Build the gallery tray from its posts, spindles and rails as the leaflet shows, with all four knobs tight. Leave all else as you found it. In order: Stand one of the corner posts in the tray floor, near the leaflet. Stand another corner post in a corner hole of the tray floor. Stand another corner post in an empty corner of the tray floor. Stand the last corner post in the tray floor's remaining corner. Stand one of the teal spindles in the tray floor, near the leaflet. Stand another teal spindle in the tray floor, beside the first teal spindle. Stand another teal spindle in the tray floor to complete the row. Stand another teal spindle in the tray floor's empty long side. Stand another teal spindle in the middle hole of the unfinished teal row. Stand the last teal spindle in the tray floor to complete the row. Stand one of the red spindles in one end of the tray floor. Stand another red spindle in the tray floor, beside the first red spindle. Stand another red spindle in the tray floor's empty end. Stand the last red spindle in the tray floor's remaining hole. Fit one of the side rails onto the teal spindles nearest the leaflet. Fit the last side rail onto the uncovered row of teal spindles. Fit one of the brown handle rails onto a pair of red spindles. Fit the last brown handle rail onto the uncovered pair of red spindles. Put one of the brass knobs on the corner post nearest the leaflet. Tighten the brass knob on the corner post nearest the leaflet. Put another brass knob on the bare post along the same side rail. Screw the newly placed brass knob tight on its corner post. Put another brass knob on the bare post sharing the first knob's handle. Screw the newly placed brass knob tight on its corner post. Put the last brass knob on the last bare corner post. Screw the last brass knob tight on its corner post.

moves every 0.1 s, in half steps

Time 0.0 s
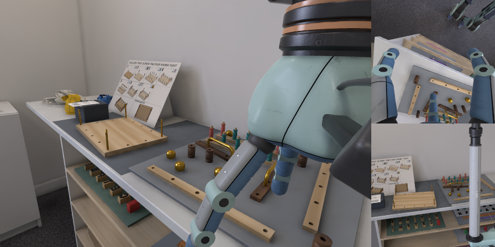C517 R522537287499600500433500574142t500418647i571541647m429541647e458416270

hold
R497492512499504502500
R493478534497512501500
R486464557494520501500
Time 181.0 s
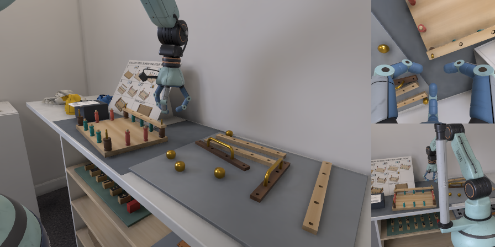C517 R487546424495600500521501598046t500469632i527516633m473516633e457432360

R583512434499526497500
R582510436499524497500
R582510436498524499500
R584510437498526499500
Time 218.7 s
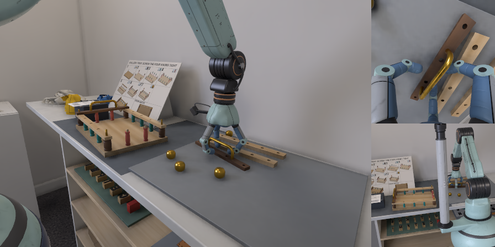C517 R525568395499600499582501557045t500469633i526515632m474515632e479443354

R497508498
R490506494i501500501
R486506492i501500501m499500501
R485506491
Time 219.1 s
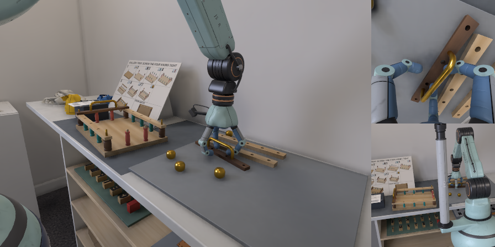C517 R524568394500600500582500557045t500469633i526516631m474516631e478442354

R484506488i502500502m498500502
R484506488
hold
R495506497
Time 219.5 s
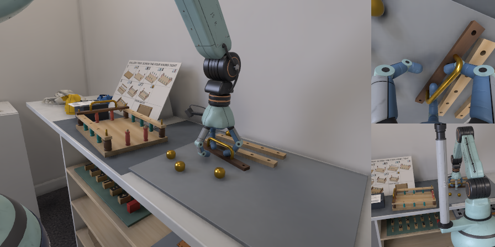C517 R522568393500600500582500557046t500469633i526516632m474516632e477441353

Ri502499502m498499502
Ri503499502
R497504498
R500498500i503499503m497499503
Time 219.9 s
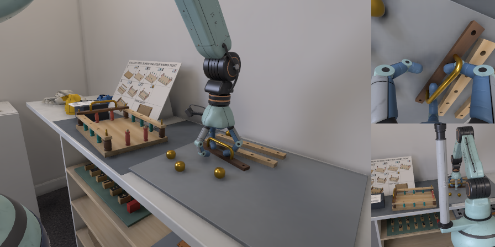C517 R522568393500600500582500557046t500469633i526516632m474516632e477440353

R505492503
R518492509
R530496509i500500499m500500499
R535500493i498500498m502500498
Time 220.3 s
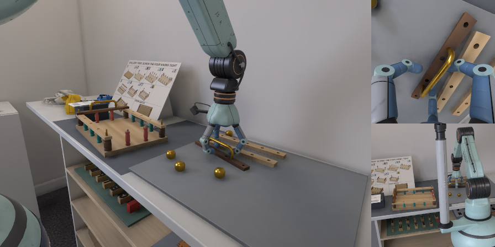C517 R526567394499600499582501557048t500469633i528515634m472515634e479442353

R534502472
R532502459
R532502456
R527504465
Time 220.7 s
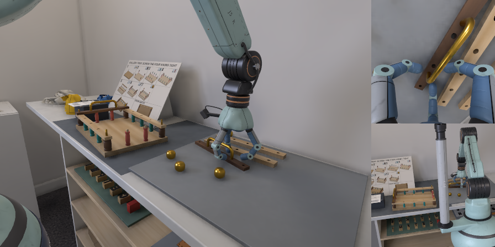C517 R532567386499600500582501557046t500469633i527515633m473515633e482443350

R519506474
R508510486
R501514494
R493510493
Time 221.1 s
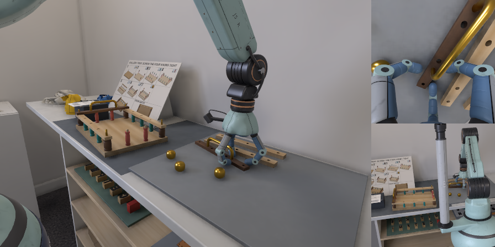C517 R535570383499600500582501557046t500469633i527515633m473515633e484444348

R485504491
R483500489
R484500488
R486500489
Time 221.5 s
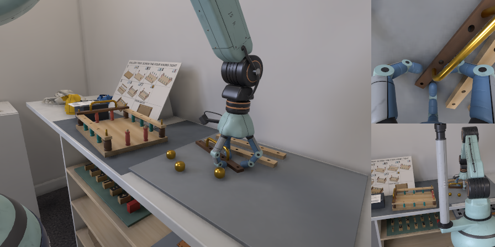C517 R531570380500600500582501557046t500469633i527516633m473515633e483442348

R488500493
R491500495
hold
R500500500
hold
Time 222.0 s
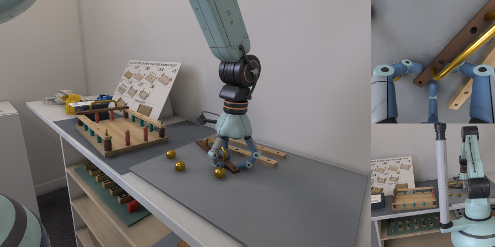C517 R530570379499600500582501557046t500469633i527515633m473515633e482440347

hold
R500474500
R498448503500502500500
R491428515500508500500
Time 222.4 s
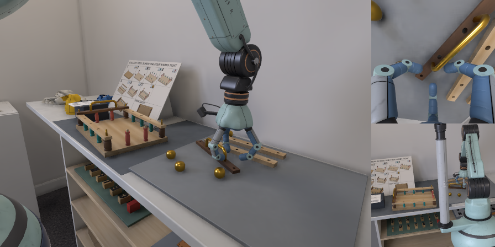C517 R529562380499600500583501555046t500469633i527515633m473515633e480437346

R483428532500516500500
R477466545500522500500
R478508547499522502500
R485526535499516502500
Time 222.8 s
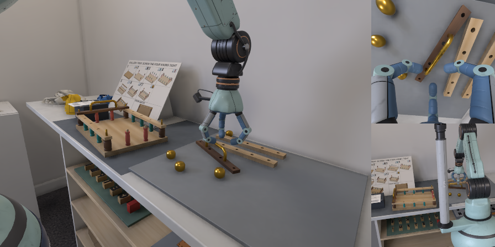C517 R525557389499600499591501542046t500469633i527515633m473515633e475434347

R494526517500508500500
R499516506
hold
hold
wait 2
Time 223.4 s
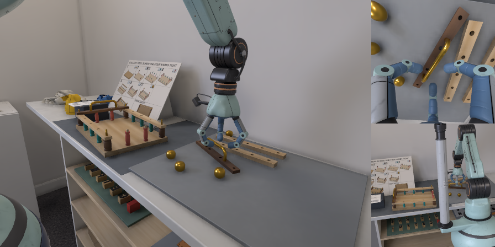C517 R525560391499600499591501540046t500469633i527515633m473515633e476437350

R498518499
R498538499
R500542500
R500534500
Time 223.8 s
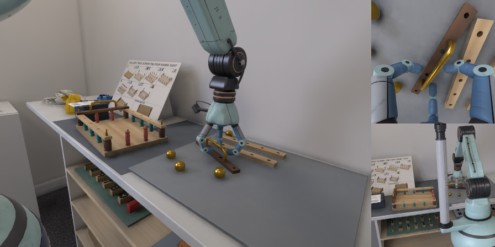C517 R524565390499600499591501540046t500469633i527515633m473515633e478440351

R500526500
R500516500
R500508500
hold
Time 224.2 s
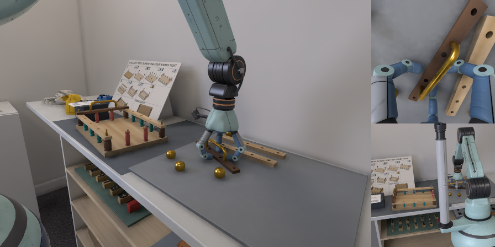C517 R524570390499600499591501540046t500469633i527515633m473515633e479442353

hold
Rt500510500i490494500m510495500
R500500500
Ri491495500m509495500
Rt500499500i499500500
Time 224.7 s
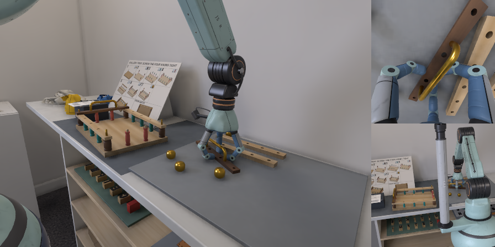C517 R524570390499600499591501541029t500477633i519511633m481512633e479442353

R500500500t500501498i499499498m501498498
Rt500503497i496497496m503497496
Rt500505497i495496496m503497496
Rt500506498i495495498m504496498
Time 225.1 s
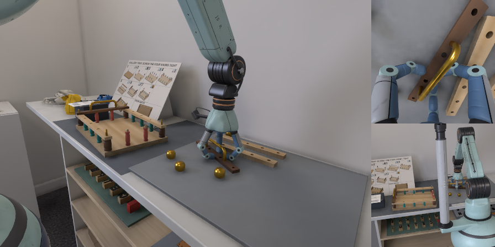C517 R524570390499600499591501541028t500476632i518511631m483511631e479442353

Ri497496499
hold
Rt500505498i498495498m502496498
hold
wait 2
